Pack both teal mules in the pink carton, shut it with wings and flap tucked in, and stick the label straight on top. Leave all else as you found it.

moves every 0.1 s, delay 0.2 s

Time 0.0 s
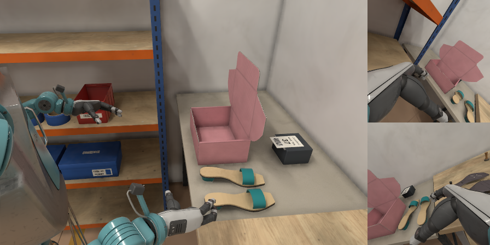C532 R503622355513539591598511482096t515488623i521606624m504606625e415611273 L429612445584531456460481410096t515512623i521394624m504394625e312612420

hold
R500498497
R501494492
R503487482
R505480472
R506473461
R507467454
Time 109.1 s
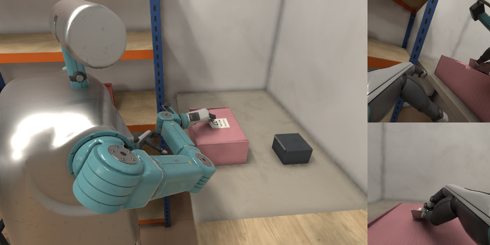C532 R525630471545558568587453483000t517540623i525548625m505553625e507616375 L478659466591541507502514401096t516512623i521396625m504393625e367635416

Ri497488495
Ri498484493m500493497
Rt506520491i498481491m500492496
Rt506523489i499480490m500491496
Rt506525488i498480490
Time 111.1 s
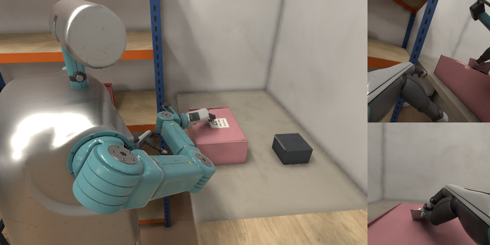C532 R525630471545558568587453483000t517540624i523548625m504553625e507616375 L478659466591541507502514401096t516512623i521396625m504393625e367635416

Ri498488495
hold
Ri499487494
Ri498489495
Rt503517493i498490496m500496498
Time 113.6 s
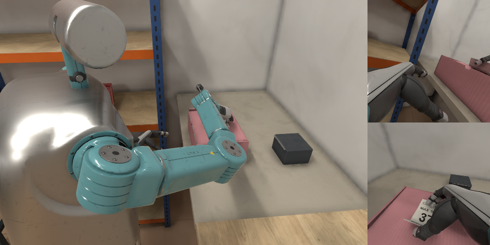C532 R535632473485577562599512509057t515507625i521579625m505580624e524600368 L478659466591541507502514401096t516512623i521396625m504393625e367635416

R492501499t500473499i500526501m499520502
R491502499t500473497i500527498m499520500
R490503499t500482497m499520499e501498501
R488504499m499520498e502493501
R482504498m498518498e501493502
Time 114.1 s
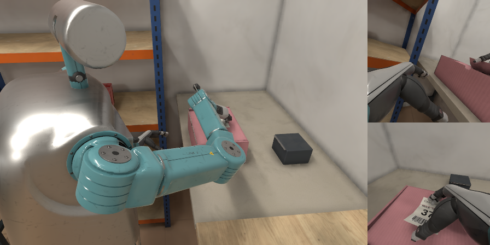C532 R531631472485577562599512509090t515493624i521601626m505595625e524600368 L478659466591541507502514401096t516512623i521396625m504393625e367635416

R475505497m498515499e501491503
R471505497i500501500m497508499e501487506
R469505497m496499501e499488507
R468504497m495493503e496496508
R469504497m495490504e493502508
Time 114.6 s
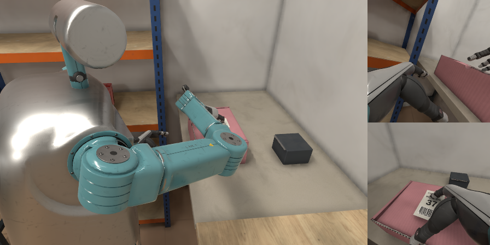C532 R520631471486577562599511509096t515488623i521605624m506621622e525595370 L478659466591541507502514401096t516512623i521396625m504393625e367635416

R470501497m496487504e493503508
R472496497m496486503e493500508
R481484496m497487502e498494505
R491469495500498501500m499493501e505485500
R506461487500494501500m502499500e518475486
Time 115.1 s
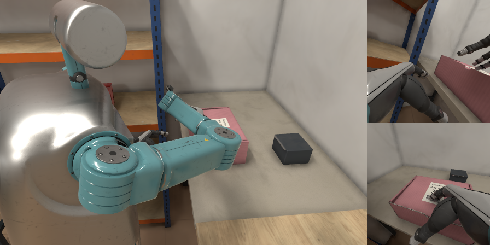C532 R506630470485577562599512509096t515488623i521604625m502608626e522594374 L478659466591541507502514401096t516512623i521396625m504393625e367635416

R520460479500490500500m502502499e528469471
R527464475500489500500m502503499e529471463
R526468475500489500500e524479463
R520476481500491500500e516487471
R513484488500494500500
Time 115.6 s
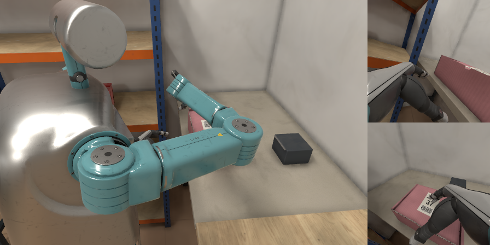C532 R512611461477577560597512522096t515488623i521604625m504606625e531582364 L478659466591541507502514401096t516512623i521396625m504393625e367635416

R506492494
hold
hold
hold
hold
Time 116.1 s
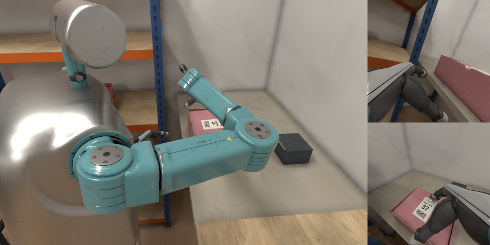C532 R517605456473577558595512529096t515488623i521604625m504606625e536578355 L478659466591541507502514401096t516512623i521396625m504393625e367635416

hold
hold
hold
hold
hold
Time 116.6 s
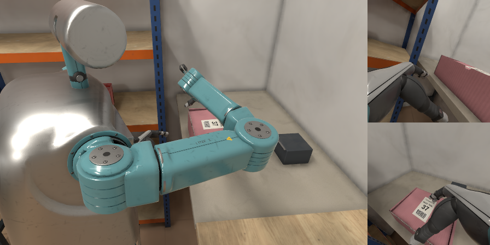C532 R517605456473577558595512529096t515488623i521604625m504606625e536578355 L478659466591541507502514401096t516512623i521396625m504393625e367635416

hold
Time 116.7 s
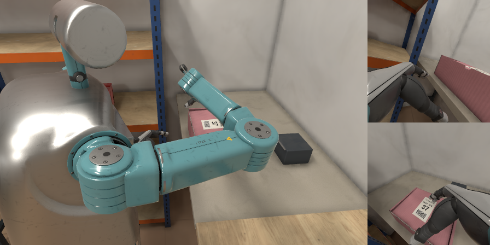C532 R517605456473577558595512529096t515488623i521604625m504606625e536578355 L478659466591541507502514401096t516512623i521396625m504393625e367635416

hold
hold
hold
hold
hold
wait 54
done
